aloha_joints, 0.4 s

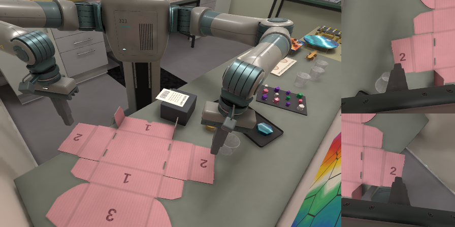R joints 109 44 -105 112 102 -82 81, 560 -216 66, 1 3 -100, -27 -96 -3, 0. L joints 101 37 -98 80 -79 89 -153, 695 261 66, -2 -3 -100, -27 -96 3, 0. Torso joints 559. Base. Camera 1047 75 550, -73 8 -68, 7 100 5
[1.771, 0.648, -1.717, 1.403, -1.379, 1.561, -2.677, 0.00, 1.908, 0.771, -1.829, 1.954, 1.786, -1.433, 1.415, 0.00, 0.559, 0.000, 0.000, 0.000]

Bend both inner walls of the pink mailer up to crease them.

[1.726, 0.638, -1.778, 1.350, -1.456, 1.498, -2.723, 0.00, 1.862, 0.794, -1.899, 1.950, 1.703, -1.418, 1.385, 0.00, 0.559, 0.000, 0.000, 0.000]
